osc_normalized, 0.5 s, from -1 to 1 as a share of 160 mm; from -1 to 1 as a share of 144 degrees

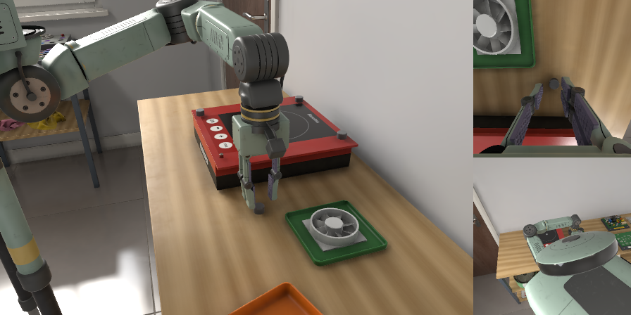R 445 -419 42, 0 -1 -100, -87 50 0, 33. Base. Camera 15 -794 441, 61 62 -50, 70 -72 -3

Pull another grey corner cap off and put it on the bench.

[0.542, -0.043, 0.351, 0.000, 0.000, 0.000, 0.45, 0.000, 0.000, 0.000]
